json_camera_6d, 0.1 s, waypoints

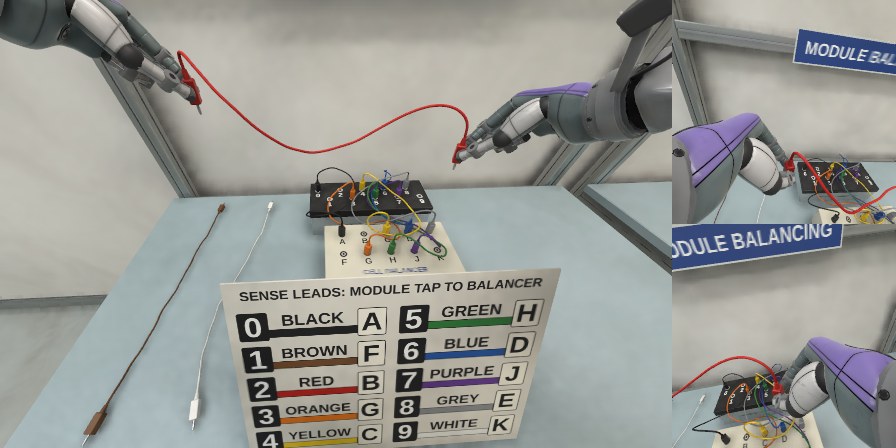R 196 -111 347, -60 37 70, 35 -67 65, 1, tips 16 36 124, 16 58 125, 7 45 63, -11 43 56. L -188 -171 287, 62 42 66, 26 69 -68, 2, tips 16 -34 124, 16 -57 125, 6 -45 62, -10 -43 56. Base. Head 0 46. Camera 511, 0 -70 -72
{"right": {"position": [0.196, -0.111, 0.347], "rotation": [-0.718, -0.639, -0.277, 0.346, -0.673, 0.654], "gripper": 0.001, "thumb": [0.016, 0.036, 0.124], "index": [0.016, 0.058, 0.125], "middle": [0.007, 0.045, 0.063], "ring": [-0.011, 0.043, 0.056]}, "left": {"position": [-0.188, -0.171, 0.287], "rotation": [0.742, -0.588, -0.321, 0.256, 0.691, -0.676], "gripper": 0.002, "thumb": [0.016, -0.034, 0.124], "index": [0.016, -0.057, 0.125], "middle": [0.006, -0.045, 0.062], "ring": [-0.010, -0.043, 0.056]}, "base": [0.000, 0.000, 0.000], "head": [0.001, 0.799]}

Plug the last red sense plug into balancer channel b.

{"right": {"position": [0.196, -0.111, 0.346], "rotation": [-0.720, -0.633, -0.282, 0.338, -0.676, 0.655], "gripper": 0.000, "thumb": [0.018, 0.049, 0.120], "index": [0.018, 0.046, 0.121], "middle": [0.007, 0.045, 0.063], "ring": [-0.011, 0.043, 0.056]}, "left": {"position": [-0.188, -0.170, 0.284], "rotation": [0.743, -0.586, -0.324, 0.250, 0.691, -0.678], "gripper": 0.000, "thumb": [0.017, -0.048, 0.120], "index": [0.019, -0.044, 0.120], "middle": [0.006, -0.045, 0.062], "ring": [-0.010, -0.042, 0.056]}, "base": [0.020, -0.012, -0.010], "head": [0.001, 0.799]}
